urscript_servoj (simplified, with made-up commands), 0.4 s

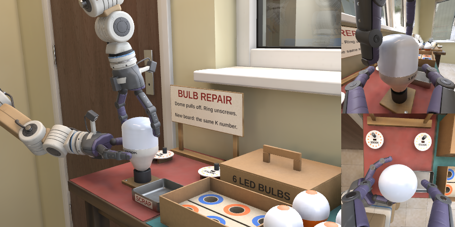R joints 120 8 -126 100 -53 10 -95, 440 -131 142, 21 2 -98, 10 -99 0, 106, tips 0 -62 146, 0 61 147. L joints 36 9 -85 75 21 5 130, 437 -126 89, 53 -85 0, -85 -53 0, 109, tips 0 63 146, 0 -62 147. Torso joints 478. Base. Camera -3 -913 361, 55 81 -21, 82 -57 -4
right: servoj([2.0958, 0.1350, -2.2036, 1.7480, -0.9255, 0.1792, -1.6599])
right: rq_move(40)
right: set_thumb([0.000, -0.062, 0.146])
right: set_index([0.000, 0.061, 0.147])
left: servoj([0.6344, 0.1614, -1.4863, 1.3080, 0.3734, 0.0854, 2.2690])
left: rq_move(35)
left: set_thumb([0.000, 0.063, 0.146])
left: set_index([0.000, -0.062, 0.147])
set_torso([0.478])
set_base([0.000, 0.000, 0.0000])

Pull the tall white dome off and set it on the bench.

right: servoj([2.0972, 0.1335, -2.2014, 1.7503, -0.9269, 0.1795, -1.6562])
left: servoj([0.6343, 0.1674, -1.4862, 1.3220, 0.3729, 0.0772, 2.2660])
left: set_thumb([0.000, 0.064, 0.146])
left: set_index([0.000, -0.062, 0.146])
set_base([0.000, 0.000, 0.0001])
